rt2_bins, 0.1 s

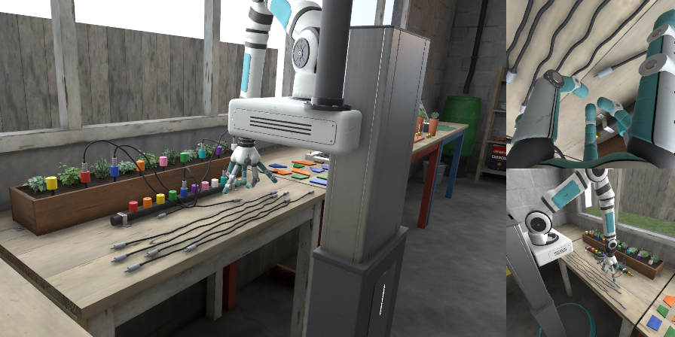R 415 -171 51, 0 -1 -100, 98 -20 1, 21, tips 0 -19 133, 111 -36 131, 11 15 133, -11 15 133, -113 -37 129. Base. Camera -383 826 455, 59 -77 -25, -78 -62 5

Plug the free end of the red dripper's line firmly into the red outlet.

0 128 130 126 128 128 126 221 128 128 128 128 128 128 128 128 128 128 128 128 128 128 128 128 128 128
